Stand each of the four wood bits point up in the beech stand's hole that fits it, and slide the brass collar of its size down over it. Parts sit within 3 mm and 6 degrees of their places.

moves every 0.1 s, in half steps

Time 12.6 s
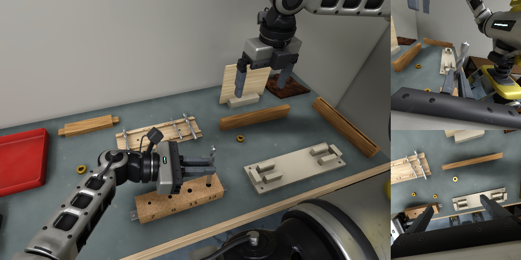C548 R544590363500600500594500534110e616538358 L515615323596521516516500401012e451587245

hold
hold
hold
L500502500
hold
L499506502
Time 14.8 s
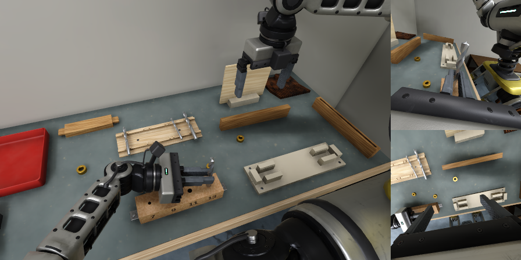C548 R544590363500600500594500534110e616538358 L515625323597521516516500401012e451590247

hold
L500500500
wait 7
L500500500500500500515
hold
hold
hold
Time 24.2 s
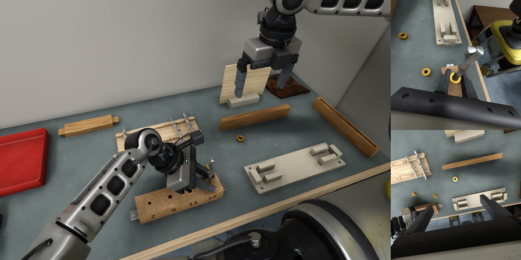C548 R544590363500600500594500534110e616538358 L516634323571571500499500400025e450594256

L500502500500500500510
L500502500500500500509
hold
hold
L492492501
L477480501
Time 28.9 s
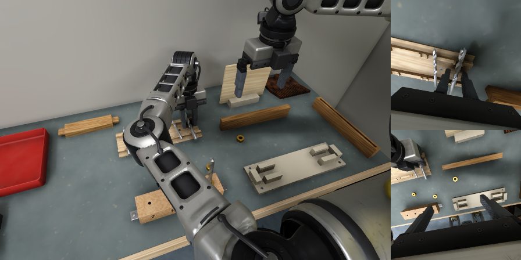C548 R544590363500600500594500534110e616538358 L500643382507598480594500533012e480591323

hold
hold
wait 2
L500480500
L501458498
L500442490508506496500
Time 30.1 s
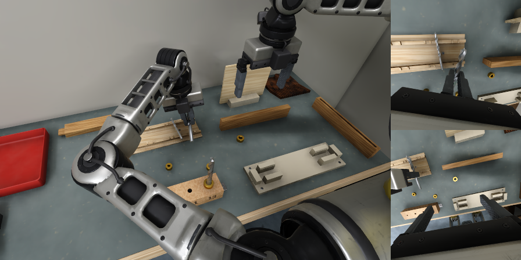C548 R544590363500600500594500534110e616538358 L500629371522597507597478504010e463591305

L503484445540538475500
L504484444542538473500
L505482442542538473500
L505482442540538475500
L505482442540536475500
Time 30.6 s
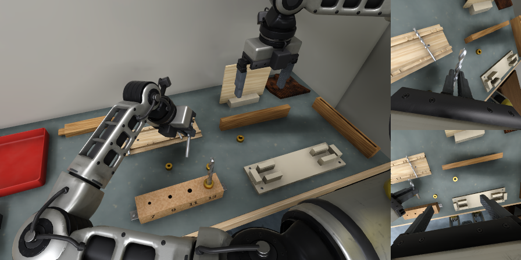C548 R544590363500600500594500534110e616538358 L502624356549582529584464460010e451595276

L503480441540536475500
L502478440540538475500
L503478438540538475500
L503480438540538475500
L503478438542538476500
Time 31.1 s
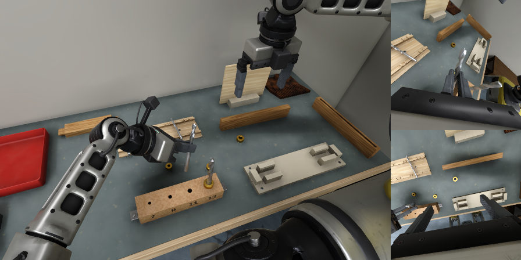C548 R544590363500600500594500534110e616538358 L502619339576555534556470423010e450590251

L503478435543538475500
L504478434542538473500
L503480435540536475500
L502480440538534478500
L499490450532528483500
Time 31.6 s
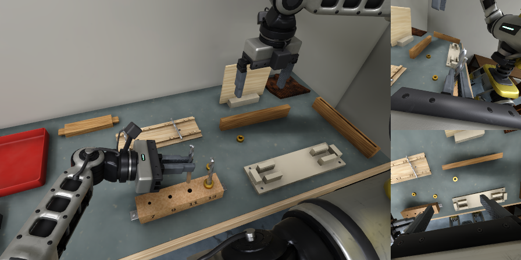C548 R544590363500600500594500534110e616538358 L503613323594527522524493403010e452582241

L500502463522522486500
L500518480511512491500
L500528493
L501520498502502501500
hold
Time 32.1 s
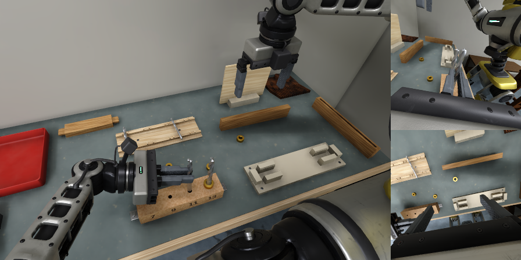C548 R544590363500600500594500534110e616538358 L503617319597521516516500401010e452584242

hold
L500500500
L500502500
L500504500
L500508500
L500512500
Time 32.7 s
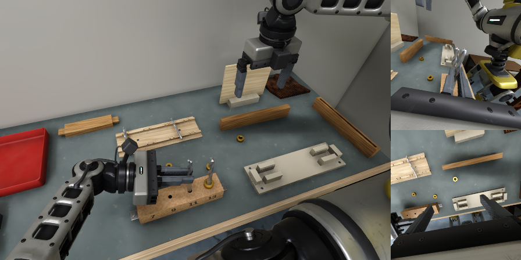C548 R544590363500600500594500534110e616538358 L503618319596521516516500401010e452584242

L500512500
L500512500
L500512500
L500512500
L500510500
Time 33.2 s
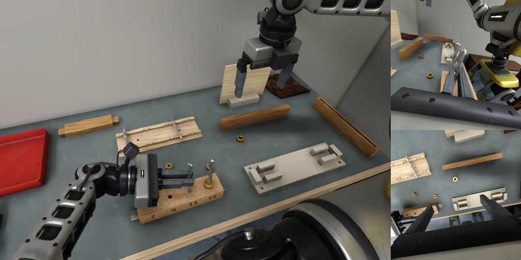C548 R544590363500600500594500534110e616538358 L503622319596521516516500401010e452585242

L500510500
L500512500
L500512500
L497512500
L497512500
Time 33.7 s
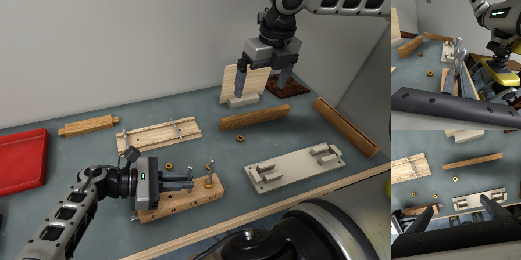C548 R544590363500600500594500534110e616538358 L503625319597521516516500401010e451587243

L500512500
L500512500
hold
hold
L500500500
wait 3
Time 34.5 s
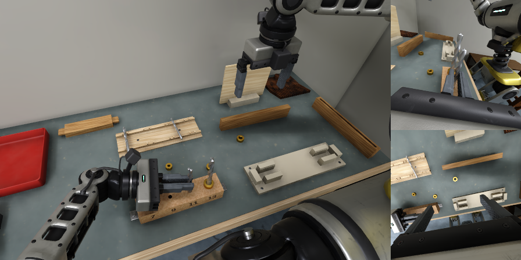C548 R544590363500600500594500534110e616538358 L503626319596521516516500401010e451587244

R491498509505494504500 L500500500500500500515
R480496520513488509500 L496500499
R470492535521480515500 L480496498
R459486547529472521500 L461492496
R445478559538462525500 L448486507500498503500
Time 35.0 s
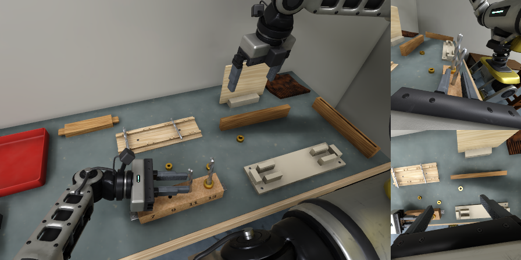C548 R538588370489598513588504547110e616538358 L499626319596521516516500401025e451587243

R435472566546456528500e506498499 L451484526498498506500
R432462567550452526500e506498499 L495492558496496512500
R435450562554450524500e509498501 L545504587495494516500
R437442553558450522500e510500503 L572508602497494518500
R440438545559450521500e509500501 L575508601497494518500
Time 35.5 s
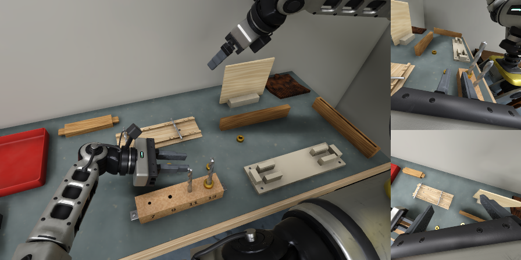C548 R521577387455579543560491579110e617538359 L501625335593532519520500402025e451596254

R442436532560450516500 L575508601497492518500
R448432524561452512500 L577510598496492519510
R452430512563454509500 L585516591496490519500
R455430504564456507500e507496497 L591522583496488519508
R457432494565456505500e507494497 L591526566496488519500
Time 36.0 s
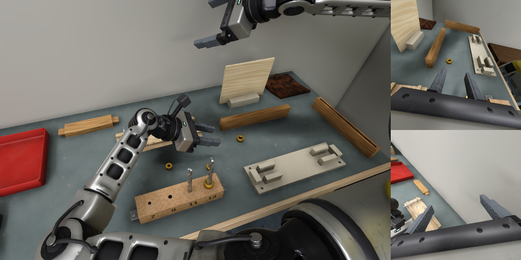C548 R507559392428545552526448581110e619538359 L522628360585548524527500404042e454607278

R463434486565456505500e508496499 L584526551495490516500
R468438477566458504500 L567522534496492512500
R471442469568460502500 L545516523497494510500
R474448461567462499500 L522508511
R479454458567462499500 L508502503
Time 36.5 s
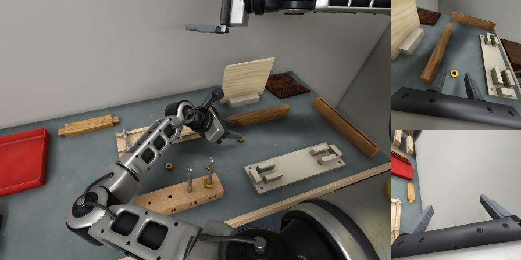C548 R498544385409515538502409541110e620537359 L537633369577557527533500406042e459607291

R484460451569462500500 L501500498500498500500
R487466446569464500500 L500500500
R491476444567464499500
R493484441568464498500
R499494440570466499500
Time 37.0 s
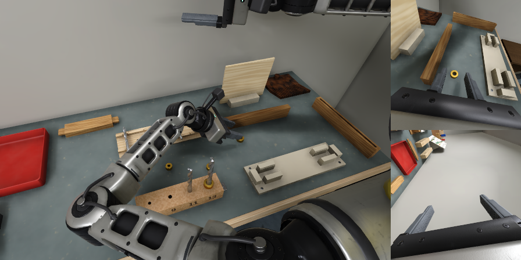C548 R495536371400501510497403478110e622538359 L537633369577557527534500406042e459607291

R503500438569466500500
R507510439567464499500
R512516439568464498500
R517524443568464498500
R520532445568464498500
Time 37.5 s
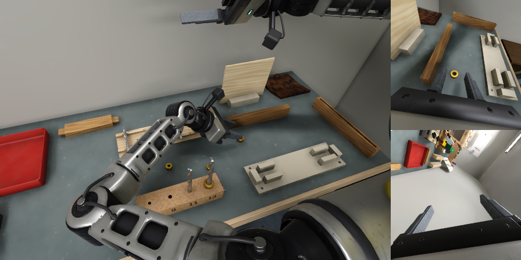C548 R497539355402506479513435425110e623540361 L537633369577557527534500406042e459607291

R524540450568464498500
R528546454567462497500
R533552462565460495500
R537558470566460494500
R542562476566458494500e504492495
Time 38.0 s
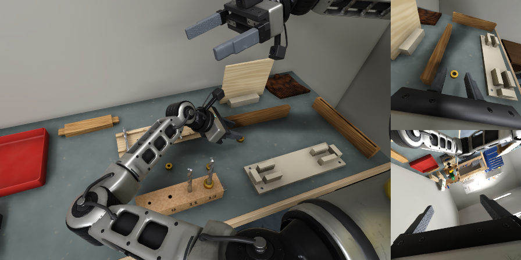C548 R505552343415530457542489410110e624540361 L537633369577557527534500406042e459607291

R547564482565458493500
R550568492563456491500
R555568503561454490500
R559568513561454487500
R564568521561454485500e501486491
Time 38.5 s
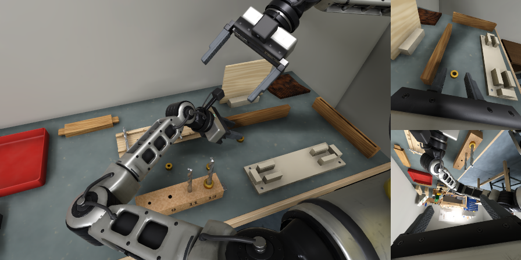C548 R519569343438563453575530441110e625539360 L537633369577557527534500406042e459607291

R568564529558452481500e499484487
R571560539555450478500e498486489
R572554547554452477500
R574546551550454475500
R573536556546456471500
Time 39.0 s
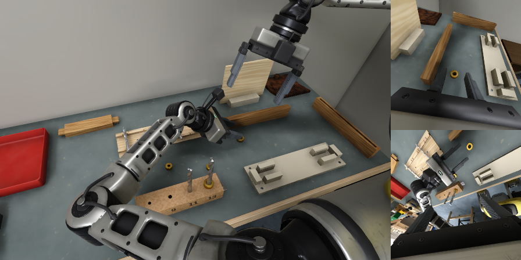C548 R538585353471592473595530496110e626536358 L537633369577557527534500406042e459607291

R569526558541460471500e499484487
R563518553534466473500e501484486
R554514544529472477500
R540510534521478481500
R527506524514486488500
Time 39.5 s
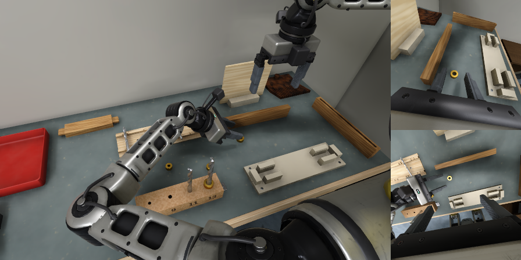C548 R554590366497600497595504531110e627533355 L537633369577557527534500406042e459607291

R513502512507494493500
hold
hold
R498500499500500500500 L508512503e500498503
R500500500 L516526505
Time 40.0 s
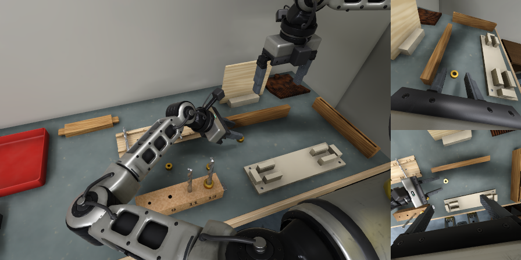C548 R556590367500600500594500533110e627533355 L538634369577557527534500406042e459607291

L523534506
L523536506
L520530507
L515526506
L512518504
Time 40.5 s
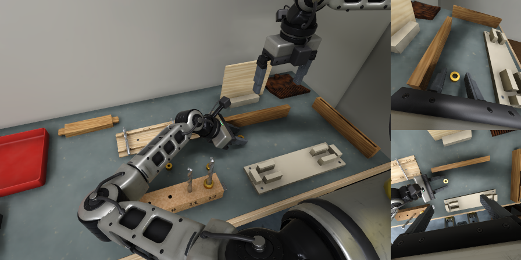C548 R556590368500600500594500533110e627533355 L543642370577557527533500406042e462611294

L508512503
hold
hold
L500500500500500500460
L500500500500500500460
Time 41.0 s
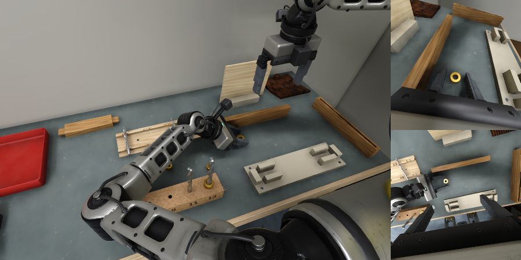C548 R556590368500600500594500533110e627533355 L544644371577557527534500406041e463612295

L500500500500500500460
hold
L500496500
L500482500
L497462498
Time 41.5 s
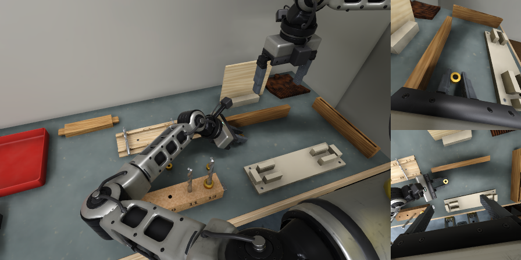C548 R556590368500600500594500533110e627533355 L544641371577557527534500406023e463611295

L481444489499502502500
L462434477498506503500
L442430461496510505500
L429432448495510506500
L425434440494512505500
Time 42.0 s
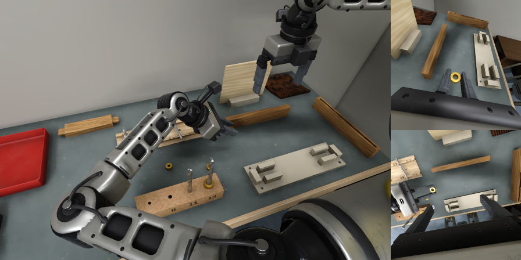C548 R556590368500600500594500533110e627533355 L531624362576561521528499404023e456602288

L428436436495514504500
L431440428496516502500
L433442422497516500500
L436448414500518497500
L441456408501518496500
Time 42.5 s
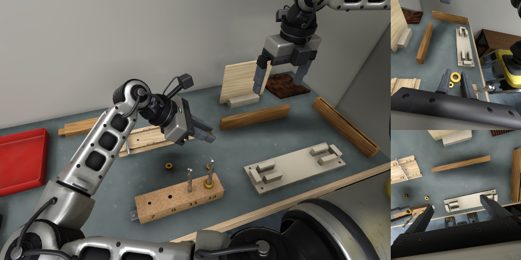C548 R556590368500600500594500533110e627533355 L513609341578562510514497401023e450593271

L449464404502520494500
L456472404502520494500
L467480417502516494500
L477490434502514494500
L488508459504510495500
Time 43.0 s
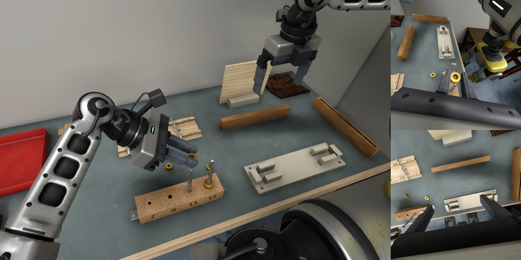C548 R556590367500600500594500533110e627533355 L504603320582558500500500400023e450586251

L494520481
L497518493
hold
hold
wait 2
L500502503
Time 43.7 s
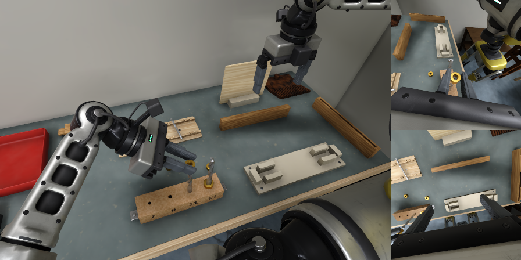C548 R556590368500600500594500533110e627533355 L503606319582557500499500400023e450585248

L500506503
L502512501
L500516500
L500518500
L500520500
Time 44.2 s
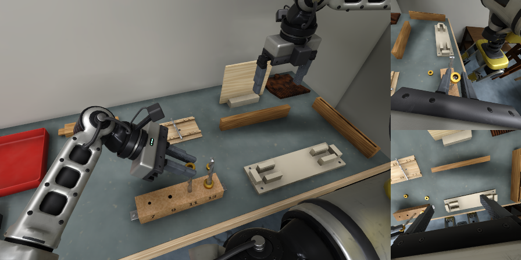C548 R556590368500600500594500533110e627533355 L503610319582557499499500400023e450586248

L500530500
L500542500
L500552500
L500558500
L500558500
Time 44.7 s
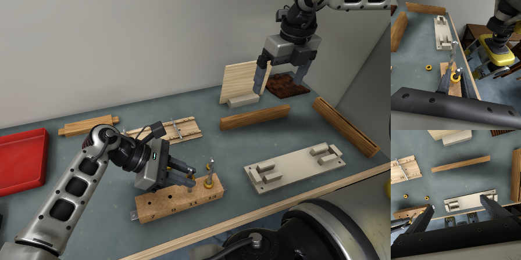C548 R556590368500600500594500533110e627533355 L503623319582557499499500400023e450587247

L500556500
L500550500
L500542500
L500530500
L500518500
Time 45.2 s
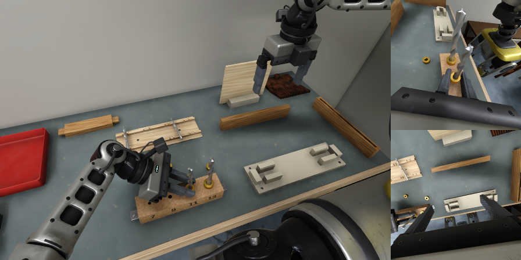C548 R556590368500600500594500533110e627533355 L503634319582557499499500400023e450589248

L500508500
hold
hold
L500500500
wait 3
L500500500500500500510
L500500500500500500509
hold
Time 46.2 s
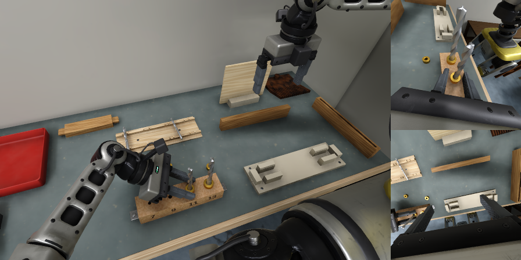C548 R556590368500600500594500533110e627533355 L503634319582557499499500400032e450590249

hold
L494496501
L480486500
L466478505496496502500
L458478517490486507500
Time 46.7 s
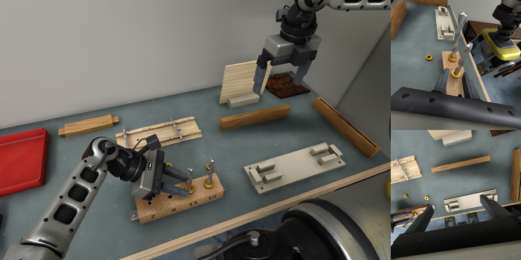C548 R556590367500600500594500533110e627533355 L499631320581558500502498400032e450589248

L456484530483474513500
L455494542475464517500
L454500550471458519500
L454502553469454522500
L454502553471452523497
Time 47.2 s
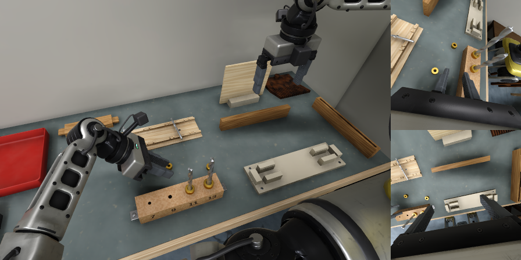C548 R556590368500600500594500533110e627533355 L486630332568573511538478410032e450590252

L454502553471452523500
L452500552469452522500
L452500549469452522500
L452502549469454522500
L453502548469454522500
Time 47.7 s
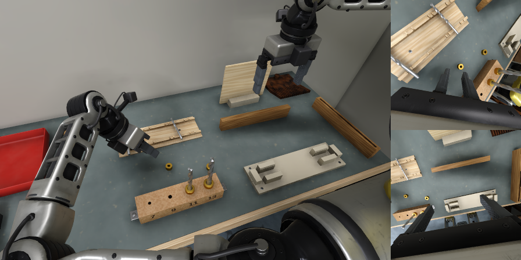C548 R556590367500600500594500533110e627533355 L474630345546588513576469443029e449593265

L453500548469452522497
L452500546471452523500
L452498546471454523500
L453498545468454524500
L454498546468454524500
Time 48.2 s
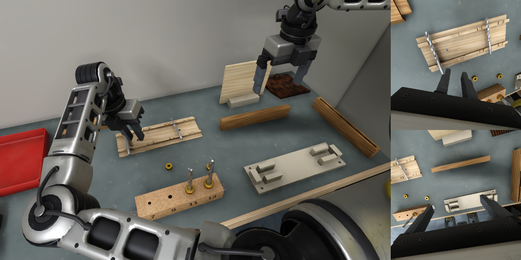C548 R556590368500600500594500533110e627533355 L461629357523597501597477490026e453591284

L454498546469452522500
L455498542472454522500
L460498538473460520500
L468498531477468518500
L476498522483476513500
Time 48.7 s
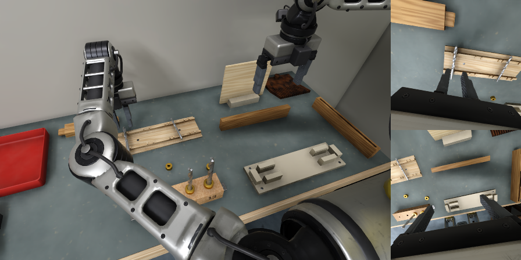C548 R556590368500600500594500533110e627533355 L451629367509598483596497529026e463586306

L486500512491484509500
L494500505496494505500
hold
hold
hold
hold
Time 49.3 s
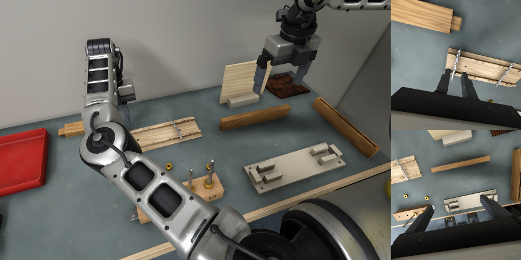C548 R556590368500600500594500533110e627533355 L449628368507598480594500533026e467584311

L500518497
L502534494
L501546491
L503548492
L503544492
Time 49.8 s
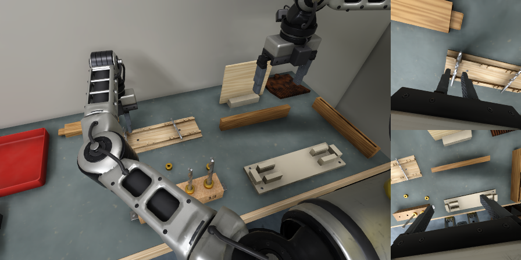C548 R556590368500600500594500533110e627533355 L450637367507598480594500533026e465589308

L503536492
L502524494
L501516496
L500508500
hold
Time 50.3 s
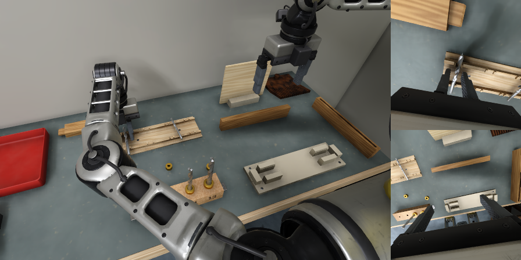C548 R556590368500600500594500533110e627533355 L450643366507598481594500533026e464592306

L500500500
L500500500500500500474
hold
L500500500
hold
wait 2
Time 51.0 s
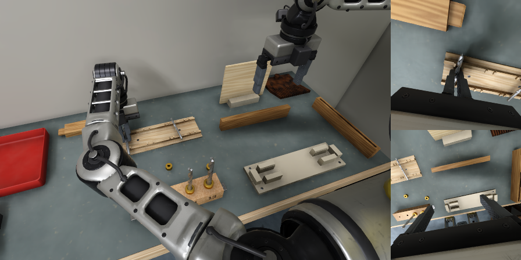C548 R556590368500600500594500533110e627533355 L450643366507598481594500533008e464592306

L500480500
L501458498501500498500
R500500500 L507442490510506497500
L516442482517512493500
L525458469531522488500
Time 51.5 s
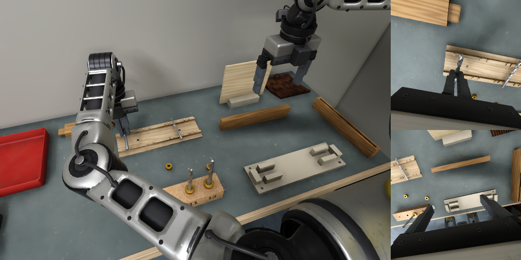C548 R556590368500600500594500533110e627533355 L452633364508599487596496529008e460589301

L535476459543530482500
L541486451547532480500
L544484450547532480500e467502368
L545482451548534481500
L545480448548534481500
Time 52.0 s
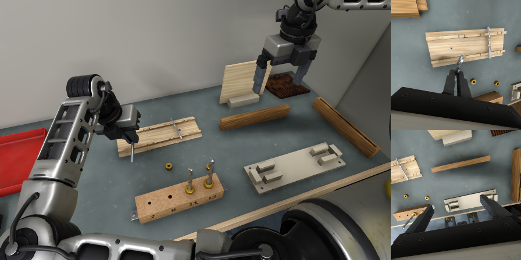C548 R556590368500600500594500533110e627533355 L462627352525594523597476494008e449590268

L545482448550534479500
L545480448550534479500
L545480448548534481500
L544478446548534481500
L544478446548534481500
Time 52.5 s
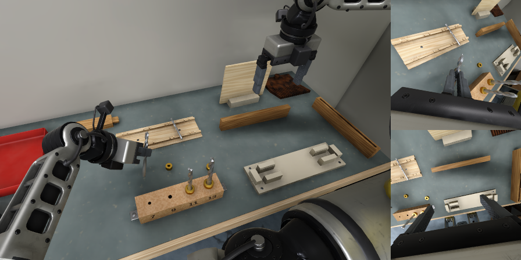C548 R556590368500600500594500533110e627533355 L473623339548574547586471458008e452580239

L543476445550534479500
L541476443550534479500
L541476443548532481500e521490461
L540478445547532482500e517498466
L537480445545530483500e512506477
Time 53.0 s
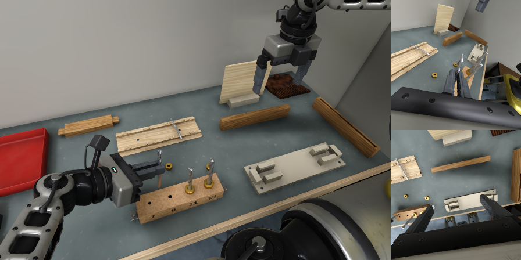C548 R556590368500600500594500533110e627533355 L485616323576537554561487422008e459574226

L530488455537524487500e507504487
L521500468527518490500
L513518482514512495500
L505528494
L501522498
